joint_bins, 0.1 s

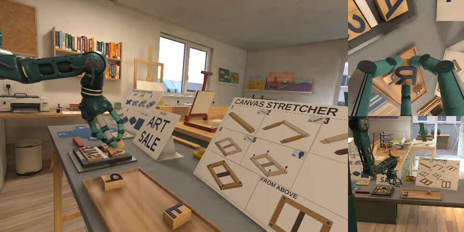R joints -9 7 95 12 -110 23, 470 75 102, 49 3 -87, 85 -24 47, 42, tips 0 -17 153, 15 8 152, -47 27 153. Torso joints 834. Base. Camera 635 -498 271, 4 99 -14, 100 -3 7

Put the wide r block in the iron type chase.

127 131 124 138 129 144 46 128 128 128 128 128 128 128 128 128 128 128 128 128
